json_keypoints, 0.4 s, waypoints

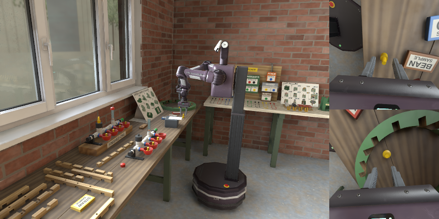R 510 -373 121, 0 0 -100, 96 -28 0, 34. L 404 -50 45, 0 0 -100, 100 -2 0, 42. Base. Camera -91 2093 692, 30 -92 -27, -95 -31 2
{"right": {"points": [510.6, -373.3, 241.2, 484.4, -365.9, 121.3, 535.9, -380.8, 121.1]}, "left": {"points": [404.3, -50.8, 165.5, 435.2, -51.0, 45.4, 373.2, -49.9, 45.5]}, "base": [0.0, 0.0, 0.000]}

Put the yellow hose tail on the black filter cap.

{"right": {"points": [510.1, -373.8, 241.3, 483.9, -366.4, 121.4, 535.4, -381.3, 121.2]}, "left": {"points": [404.3, -51.0, 139.3, 415.0, -51.2, 19.3, 393.0, -50.8, 19.4]}}
